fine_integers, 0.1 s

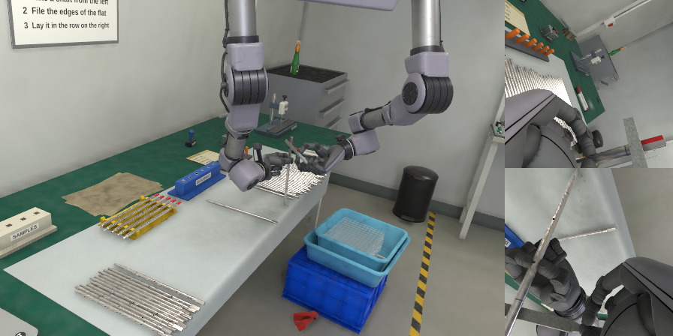R 159 -49 228, 9 96 27, -20 28 -94, 0, tips 15 35 109, 21 53 110, 5 45 62, -12 43 56, -28 40 51. L 239 -65 183, 11 -99 11, -96 -8 25, 0, tips 16 -37 108, 21 -53 110, 5 -45 63, -12 -43 56, -28 -40 51. Base. Camera -940 415 646, 89 -27 -38, -24 -96 11
15872,-4858,22779,-12815,2097,1139,0,1502,3545,10892,2143,5341,10953,500,4550,6240,-1176,4273,5591,-2773,4010,5111,23890,-6525,18298,12988,-8884,11449,0,1582,-3747,10795,2143,-5348,10958,500,-4474,6285,-1181,-4326,5558,-2781,-4048,5085,0,0,0

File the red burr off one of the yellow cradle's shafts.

14001,-4740,22691,-13108,2134,887,21,1932,5242,9888,2042,3834,9862,500,4552,6232,-1162,4282,5668,-2772,4013,5104,23761,-6443,18005,13019,-8878,11394,0,1799,-5150,10183,2046,-3828,9718,500,-4456,6329,-1160,-4268,5584,-2763,-4058,5086,3,-2,0
